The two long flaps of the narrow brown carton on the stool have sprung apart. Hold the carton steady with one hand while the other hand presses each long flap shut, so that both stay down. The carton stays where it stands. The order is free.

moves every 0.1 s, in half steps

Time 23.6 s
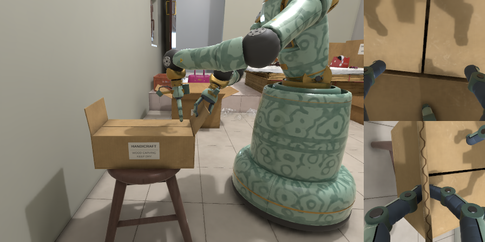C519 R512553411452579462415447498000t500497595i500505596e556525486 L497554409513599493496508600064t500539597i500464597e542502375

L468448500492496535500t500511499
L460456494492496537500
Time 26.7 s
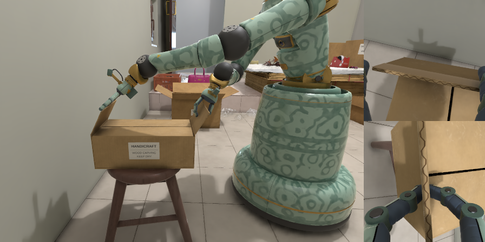C519 R512553411452579462415447498000t500497595i500505596e556525486 L442545398430568477481514597083t500550597i500450597e531499393

L534544502519520487500
L530542504514514493500
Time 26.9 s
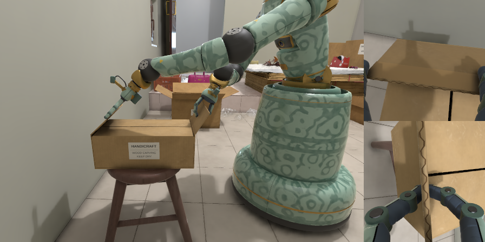C519 R512553411452579462415447498000t500497595i500505596e556525486 L444549398433572484487509599083t500550597i500450597e533501389

L525538509
L516528507
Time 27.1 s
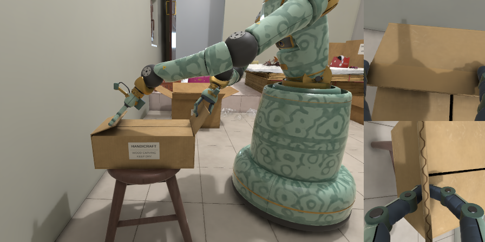C519 R512553411452579462415447498000t500497595i500505596e556525486 L448555399433574490491506599083t500549597i500450597e535503389

L510520503
Rt500515490i500475481 L506514502
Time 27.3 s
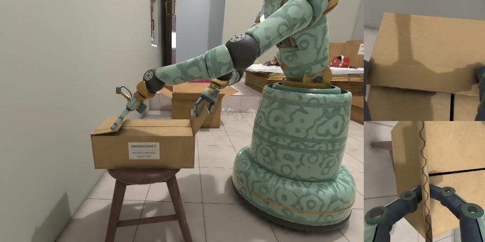C519 R512553411452579462415447498000t500497595i500505596e556525486 L448557399433574490491506599083t500550597i500450597e535504390

L504512502
hold
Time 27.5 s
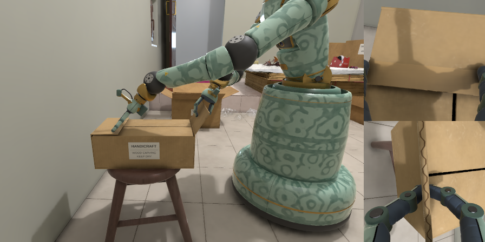C519 R512553411452579462415447498000t500497595i500505596e556525486 L449559399433574490491506599083t500550597i500450597e535504391

hold
L504500502500500500500
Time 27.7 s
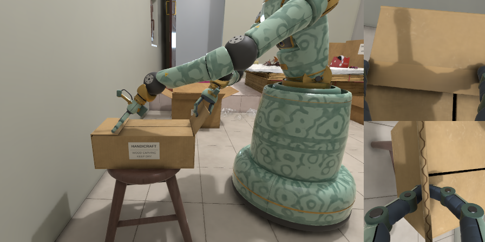C519 R512553411452579462415447498000t500497595i500505595e556525486 L449559399433574490491505599083t500550597i500450597e535504391

hold
Rt500512493i500480487
Rt500504498i500492497
Rt500499500i500501500
Rt500497500i500503500
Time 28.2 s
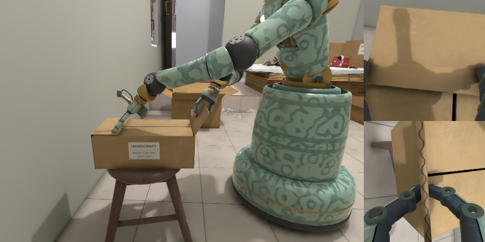C519 R512553411452579462415447498000t500496595i500506596e556525486 L449559399433574491491504599083t500550597i500450597e535505390

Rt500495500i500505500 Lt500500499
Rt500484500i500515500
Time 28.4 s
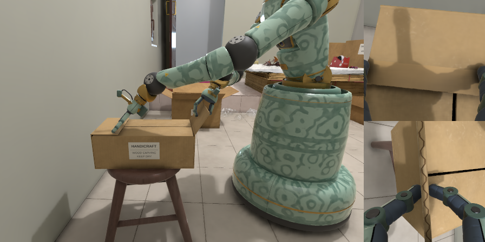C519 R512553411452579462415447498003t500494595i500508596e556525486 L449559399433574491491504599083t500550597i500450597e535505390

Ri500513501
Rt500489501i500510501
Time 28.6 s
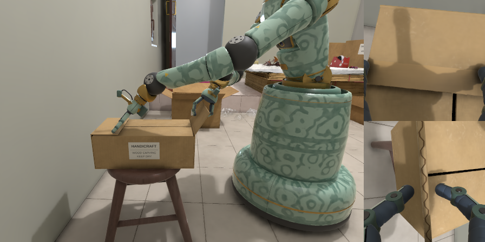C519 R512553411452579462415447498016t500486596i500514596e556525486 L449559399433574491491504599083t500550596i500450597e535505391

Ri500504500
Ri500501500
Lt500500501
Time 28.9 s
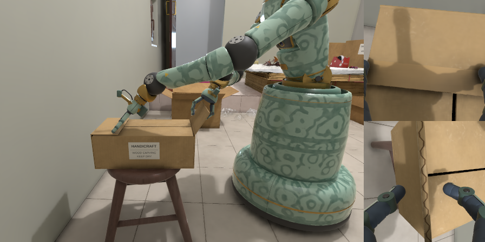C519 R512553411452579462415447498030t500479596i500520597e556525486 L449559399433574491491505599083t500550596i500450597e535505391

hold
R502496502
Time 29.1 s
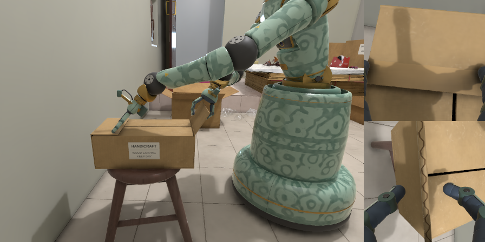C519 R512553411452579462415447498030t500479597i500520597e556525486 L449559399433574491491505599083t500550596i500450597e535505390

R506490506500498498500
R513484509
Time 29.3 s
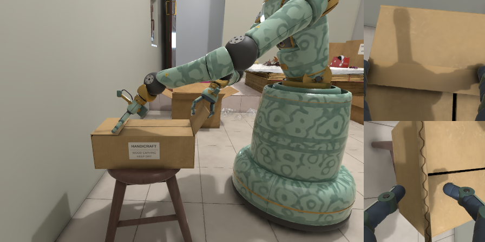C519 R512553411452579461415447498030t500479597i500520597e556525486 L449559399433574491491504599083t500550597i500450597e535505390

R511478509500498498500
R507476510500498496500
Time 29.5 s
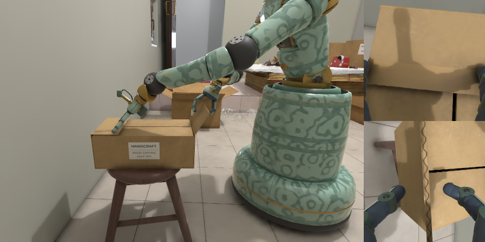C519 R514551412453579461415448497030t500479597i500520597e556525487 L449559399433574491491504599083t500550597i500450597e535505390

R498474508
R488474507
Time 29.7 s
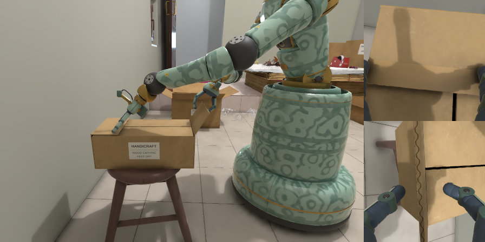C519 R513548413455580461414449497030t500479597i500520597e556525488 L449559399433574491491504599083t500550597i500450597e535505390

R476474505500500498500
R464476504500500494500
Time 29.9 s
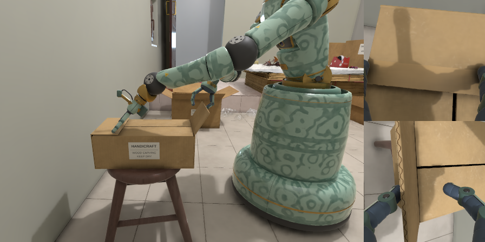C519 R511546414455580461414450496030t500479597i500520597e554524488 L449559399433574491491504599083t500550597i500450597e535505390

R454484505500500492500
R446492505499500490500
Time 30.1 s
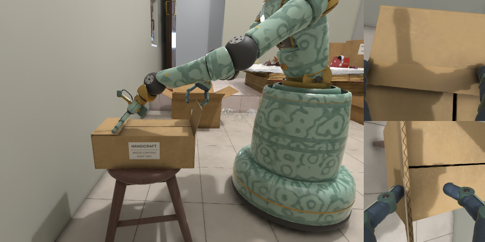C519 R506544414458582461412453496031t500479597i500520597e551522487 L449559399433574491491504600083t500550597i500450597e535505390

R444502505499500490500 Lt500499500
R446514505501500490500t500501499
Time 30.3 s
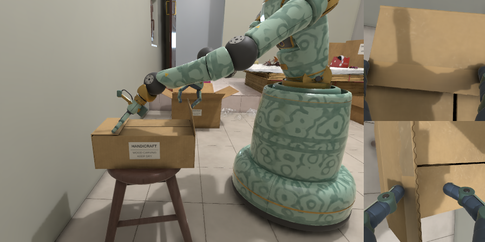C519 R500544414461583461410456497031t500479597i500520597e548519485 L449559399433574491491504600083t500550596i500450597e536505390

R452526505501500490500
R458534504499500490500 Lt500499500
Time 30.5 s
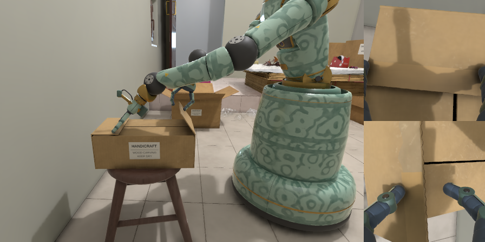C519 R494547415464585461408460496030t500479596i500520597e546517483 L449559399433574491491504600083t500550596i500450597e535505390

R468536506500502492500t500501500
R478536507500502492500
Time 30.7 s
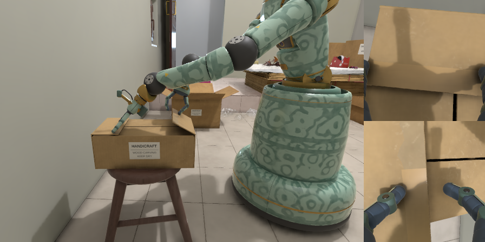C519 R491551415467586461407463497030t500479596i500520597e545515481 L449559399433574491491504600083t500550596i500450597e536505390

R486530505
R494522502500500498500t500500501 Lt500498501
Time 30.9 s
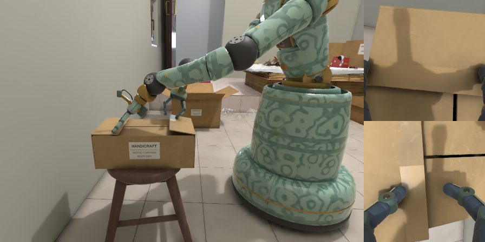C519 R489555416469587461406465497029t500480596i500520597e545514480 L449559399433574491491505600083t500550596i500450597e535505390

R498516502
R500512500t500499500
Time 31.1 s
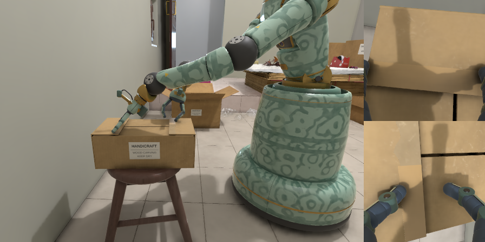C519 R488557416469587461406466497029t500480596i500520597e545514479 L449559399433574491491505600083t500550596i500450597e536505390

hold
L502498500
